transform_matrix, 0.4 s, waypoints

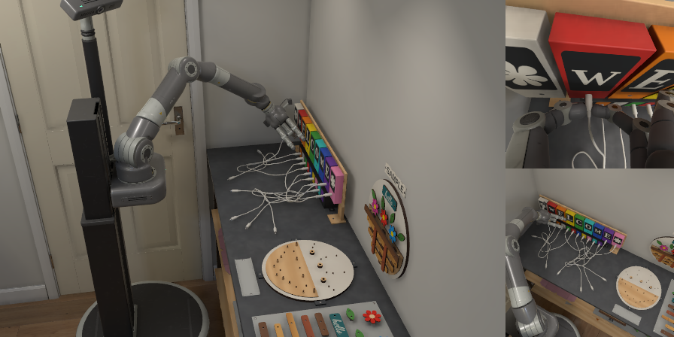R 769 371 970, 67 -10 -74, -5 -99 9, 5, tips 0 -16 157, 30 119 162, 0 12 159, -30 124 158. Base. Camera 213 -1890 2144, 13 85 -50, 99 -16 -1
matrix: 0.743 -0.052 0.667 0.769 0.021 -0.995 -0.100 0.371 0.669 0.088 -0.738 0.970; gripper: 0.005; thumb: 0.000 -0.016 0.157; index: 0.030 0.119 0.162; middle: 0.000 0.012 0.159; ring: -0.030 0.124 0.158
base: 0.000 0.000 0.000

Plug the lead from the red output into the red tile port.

matrix: 0.745 -0.028 0.667 0.775 0.039 -0.996 -0.085 0.369 0.666 0.089 -0.740 0.971; gripper: 0.000; thumb: 0.000 -0.001 0.148; index: 0.030 0.117 0.164; middle: 0.000 -0.013 0.143; ring: -0.030 0.126 0.155
base: 0.000 0.000 -0.001
